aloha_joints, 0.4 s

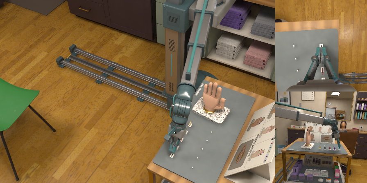R joints 74 82 195 199 -6 -63 -163, 280 -891 847, 0 -34 -94, -100 0 0, 1. Torso joints 694. Base. Camera 652 -1618 2165, -40 53 -75, 84 53 -7
[1.296, 1.427, 0.195, 0.199, -0.100, -1.093, -2.838, 0.01, 0.694, 0.000, 0.000, 0.000]

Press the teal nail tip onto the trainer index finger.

[1.252, 1.506, 0.177, 0.181, -0.139, -1.256, -2.466, 0.00, 0.694, 0.000, 0.000, 0.000]
